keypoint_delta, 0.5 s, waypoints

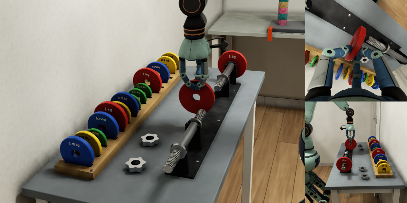R 101 484 1145, 1 100 -1, -37 0 -93, 6, tips 0 -20 146, 6 5 145, -4 5 145. Base. Camera 635, -3 42 91, 100 6 0

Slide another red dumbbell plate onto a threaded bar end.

R516527463509500522491501482t500530482i470481471m529480471 B500500500
